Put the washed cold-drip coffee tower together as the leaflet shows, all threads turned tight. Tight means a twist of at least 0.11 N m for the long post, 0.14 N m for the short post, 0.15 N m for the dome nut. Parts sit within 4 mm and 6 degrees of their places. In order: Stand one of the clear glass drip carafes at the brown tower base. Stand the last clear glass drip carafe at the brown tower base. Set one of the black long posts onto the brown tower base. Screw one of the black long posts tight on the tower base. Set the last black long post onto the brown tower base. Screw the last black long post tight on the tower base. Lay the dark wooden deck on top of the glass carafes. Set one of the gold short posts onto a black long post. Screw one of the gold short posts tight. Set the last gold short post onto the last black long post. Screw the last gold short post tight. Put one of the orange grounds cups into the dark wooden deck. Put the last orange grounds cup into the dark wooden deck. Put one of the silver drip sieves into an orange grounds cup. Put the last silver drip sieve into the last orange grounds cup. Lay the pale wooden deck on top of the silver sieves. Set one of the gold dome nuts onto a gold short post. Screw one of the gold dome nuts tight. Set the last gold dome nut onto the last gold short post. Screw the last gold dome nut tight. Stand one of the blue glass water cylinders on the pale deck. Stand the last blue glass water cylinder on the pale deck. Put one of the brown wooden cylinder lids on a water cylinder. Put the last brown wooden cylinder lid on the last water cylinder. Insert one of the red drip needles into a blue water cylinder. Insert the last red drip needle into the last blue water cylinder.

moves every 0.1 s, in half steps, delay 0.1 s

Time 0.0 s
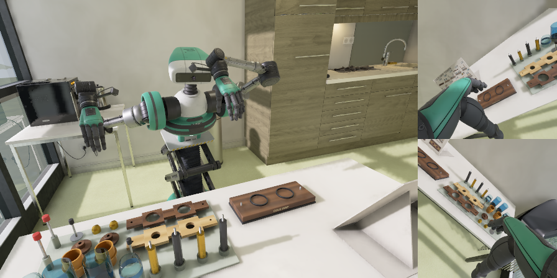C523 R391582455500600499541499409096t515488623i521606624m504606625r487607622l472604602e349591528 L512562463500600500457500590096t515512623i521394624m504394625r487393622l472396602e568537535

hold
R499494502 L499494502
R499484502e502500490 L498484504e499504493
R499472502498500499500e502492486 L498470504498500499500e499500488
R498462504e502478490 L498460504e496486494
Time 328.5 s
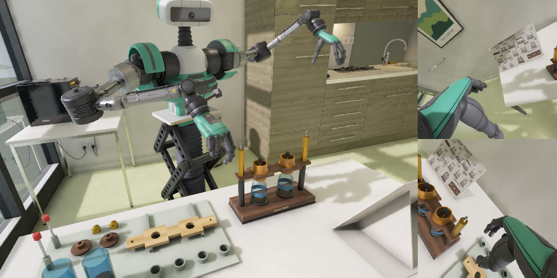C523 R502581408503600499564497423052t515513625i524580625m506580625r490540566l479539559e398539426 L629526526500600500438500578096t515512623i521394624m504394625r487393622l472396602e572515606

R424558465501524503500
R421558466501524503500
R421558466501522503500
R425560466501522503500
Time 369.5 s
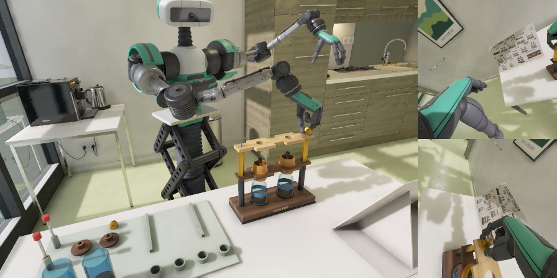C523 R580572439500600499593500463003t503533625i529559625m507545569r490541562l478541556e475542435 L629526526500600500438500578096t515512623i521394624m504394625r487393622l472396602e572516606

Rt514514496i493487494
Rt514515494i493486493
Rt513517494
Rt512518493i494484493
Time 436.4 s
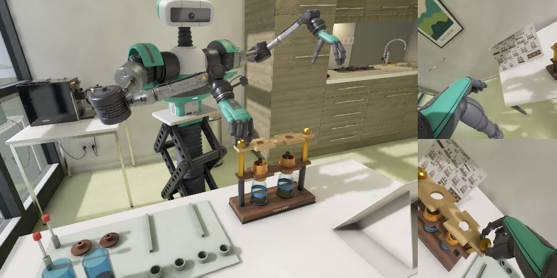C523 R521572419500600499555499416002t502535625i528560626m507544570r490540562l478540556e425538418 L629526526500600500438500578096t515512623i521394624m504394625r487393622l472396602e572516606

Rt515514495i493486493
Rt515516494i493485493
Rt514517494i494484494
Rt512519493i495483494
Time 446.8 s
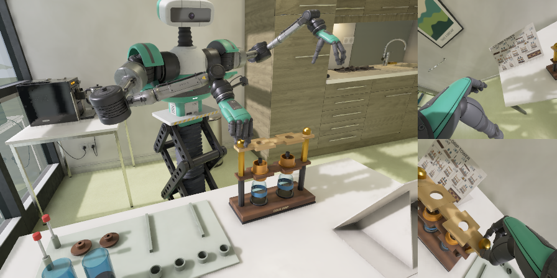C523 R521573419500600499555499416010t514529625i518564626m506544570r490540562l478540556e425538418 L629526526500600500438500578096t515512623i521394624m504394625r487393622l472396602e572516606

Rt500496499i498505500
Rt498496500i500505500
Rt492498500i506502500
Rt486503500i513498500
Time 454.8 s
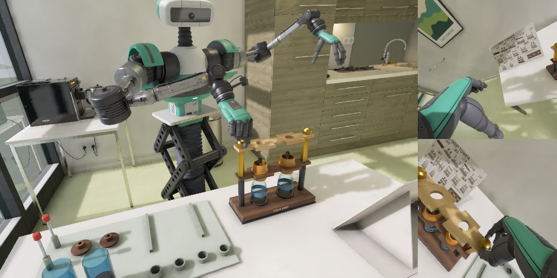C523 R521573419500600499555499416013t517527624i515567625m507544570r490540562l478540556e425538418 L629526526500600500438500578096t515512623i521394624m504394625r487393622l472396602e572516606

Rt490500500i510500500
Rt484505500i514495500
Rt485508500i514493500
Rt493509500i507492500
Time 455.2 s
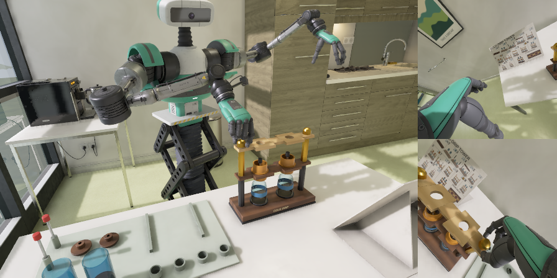C523 R521572419500600499555499416015t507526624i524568626m507544570r490540562l478540556e425538418 L629526526500600500438500578096t515512623i521394624m504394625r487393622l472396602e572516606

Rt503513499i498488498
Rt512516498i492484495
Rt513517497i491483494
Rt515511499i493487496
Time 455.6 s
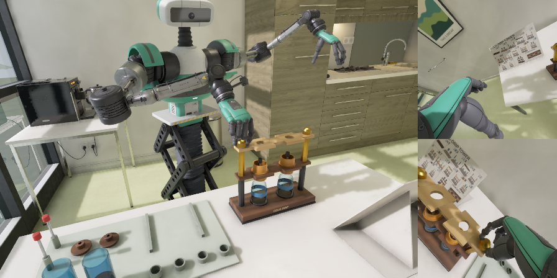C523 R521573419500600499555499416001t501535624i530559625m506544570r490540562l478540556e425538418 L629526526500600500438500578096t515512623i521394624m504394625r487393622l472396602e572516606

Rt515511498i493487495
Rt516512497i493487494
Rt515514495i492486493
Rt515515495
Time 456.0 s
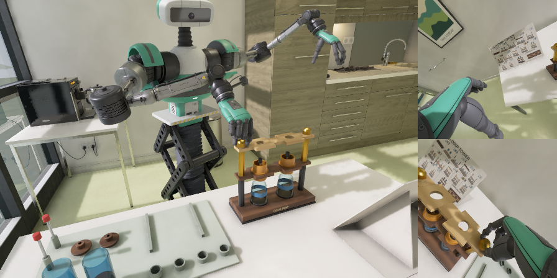C523 R521572419500600499555499416004t504533625i527561626m507544570r490540562l478540556e425538418 L629526526500600500438500578096t515512623i521394624m504394625r487393622l472396602e572516606

Rt515517494i493485493
Ri495484494
Rt512520493
hold
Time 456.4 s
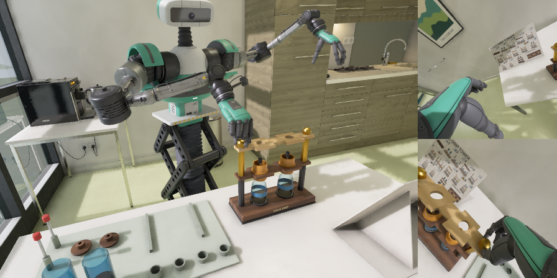C523 R521573419500600499555499416010t512529625i518564625m506544570r490540562l478540556e425538418 L629526526500600500438500578096t515512623i521394624m504394625r487393622l472396602e572516606

Rt502498499i498503500
Rt501495500i498505500
Rt498496500i500505500
Rt492498500i506502500
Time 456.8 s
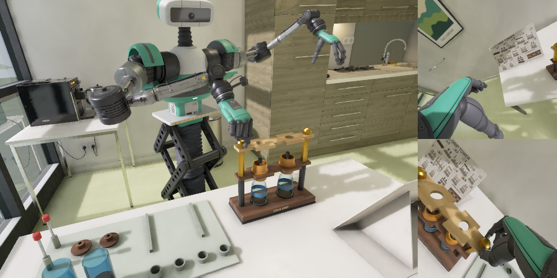C523 R521573419500600499555499416014t517527625i515567626m507544570r490540562l478540556e425538418 L629526526500600500438500578096t515512623i521394624m504394625r487393622l472396602e572516606

Rt486503500i513497500
Rt484507500i515493500
Rt489509500i510492500
Rt500511499i502490498
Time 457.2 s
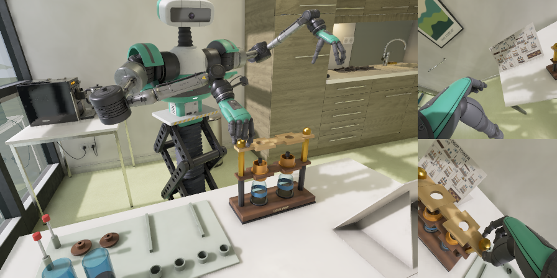C523 R521573419500600499555499416013t503527625i527566626m507544570r490540562l478540556e425538418 L629526526500600500438500578096t515512623i521394624m504394625r487393622l472396602e572516606

Rt510515498i494485496
Rt514517497i491483494
Rt515511499i492487496
Rt515511498
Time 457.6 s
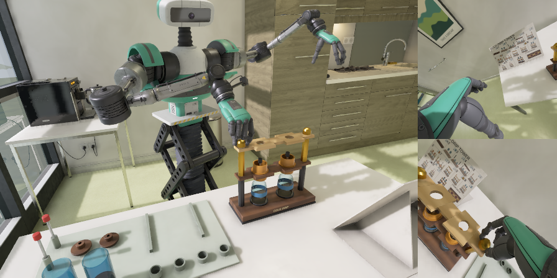C523 R521573419500600499555499416001t501535625i530559625m507544570r490540562l478540556e425538418 L629526526500600500438500578096t515512623i521394624m504394625r487393622l472396602e572516606

Ri493487495
Rt515514496i493486494
Rt515515495
Rt515517494i494485493
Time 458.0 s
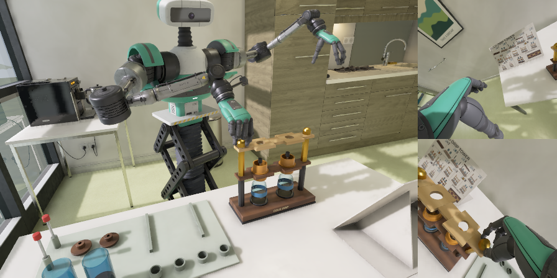C523 R521572419501600499555499416006t505531625i525561626m506544570r490540562l478540556e425538418 L629526526500600500438500578096t515512623i521394624m504394625r487393622l472396602e572516606

Ri495484493
Rt512519493i496483493
Rt510520493i498482494
Rt503500499i497502500
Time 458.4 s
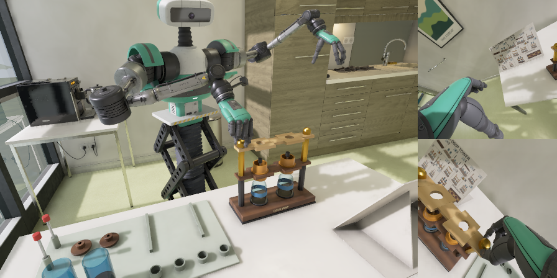C523 R521573419500600499555499416010t514529625i518564625m506544570r490540562l478540556e425538418 L629526526500600500438500578096t515512623i521394624m504394625r487393622l472396602e572516606

Rt501496499i498505500
Ri499505500
Rt495497500i504503500
Rt488501500i511499500
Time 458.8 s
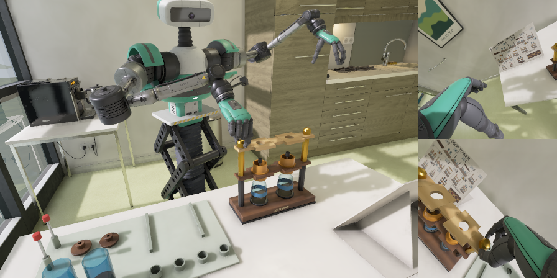C523 R521573419500600499555499416015t517526624i515569625m507544570r490540562l478540556e425538418 L629526526500600500438500578096t515512623i521394624m504394625r487393622l472396602e572516606

Rt483506500i515494500
Rt485508500i513492500
Rt495510500i505491499
Rt506513499i496487497
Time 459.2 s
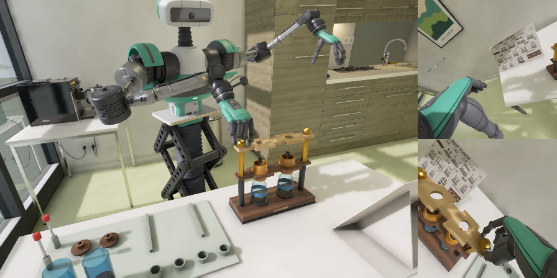C523 R521573419500600499555499416010t500529625i530565626m506544570r490540562l478540556e425538418 L629526526500600500438500578096t515512623i521394624m504394625r487393622l472396602e572516606

Rt513517498i491483495
Rt516511499i492487496
hold
Rt515512498i493487495
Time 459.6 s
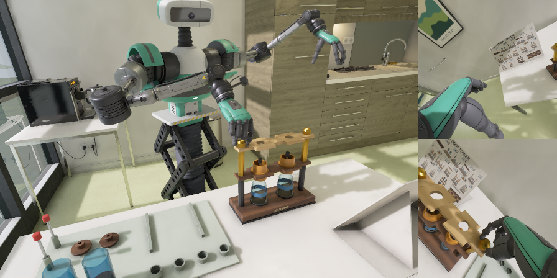C523 R521572419500600499555499416002t501535625i529559626m506544570r490540562l478540556e425538418 L629526526500600500438500578096t515512623i521394624m504394625r487393622l472396602e572516606

Rt515513496i493486494
Rt515515495i493486493
Rt515516494i494485493
Rt514518494i495484494
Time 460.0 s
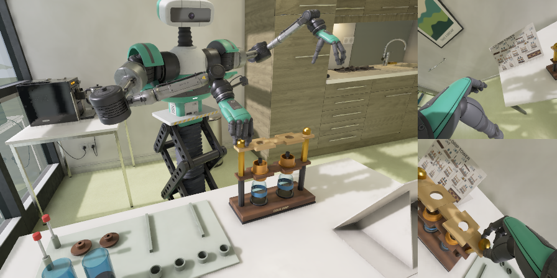C523 R521572419500600499555499416007t506531625i524562626m506544570r490540562l478540556e425538418 L629526526500600500438500578096t515512623i521394624m504394625r487393622l472396602e572516606

Ri496483494
Rt511520493i497483494
Rt504500499i495501499
Rt502498499i497503500
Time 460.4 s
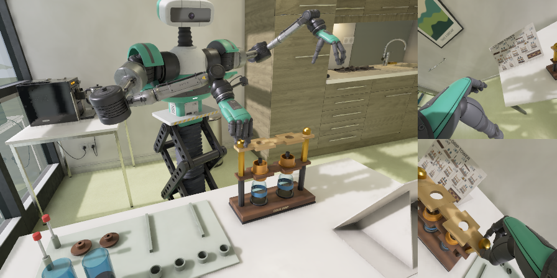C523 R521573419500600499555499416010t514529625i517564626m507544570r490540562l478540556e425538418 L629526526500600500438500578096t515512623i521394624m504394625r487393622l472396602e572516606

Rt501496500i498505500
Rt498497500i502504500
Rt491499500i508501500
Rt485504500i514496500
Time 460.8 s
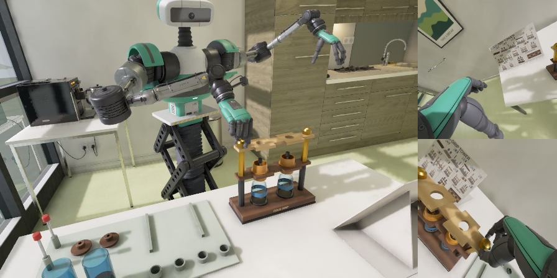C523 R521573419500600499555499416016t516525625i515569626m507544570r490540562l478540556e425538418 L629526526500600500438500578096t515512623i521394624m504394625r487393622l472396602e572516606

Rt484508500i515492500
Rt491509500i509492500
Rt502512499i500489498
Rt511516498i492485496
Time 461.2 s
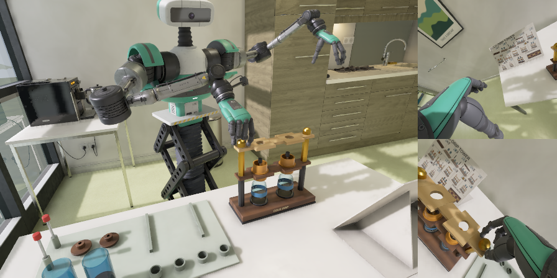C523 R521573419500600499555499416007t499531625i532563626m506544570r490540562l478540556e425538418 L629526526500600500438500578096t515512623i521394624m504394625r487393622l472396602e572516606

Rt514517497i491483494
Rt516511499i493487496
Rt515511498i493487495
Rt516512497i493487494
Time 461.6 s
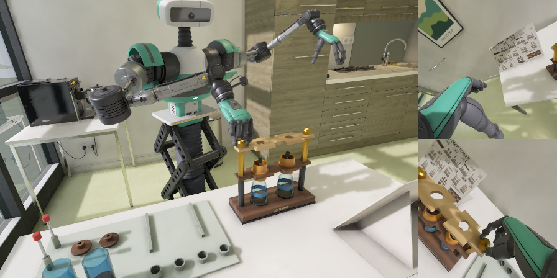C523 R521573419500600499555499416001t502535625i529559626m506544570r490540562l478540556e425538418 L629526526500600500438500578096t515512623i521394624m504394625r487393622l472396602e572516606

Rt515514495i492486493
Rt515515494
Rt514517494i493485494
Rt513519494
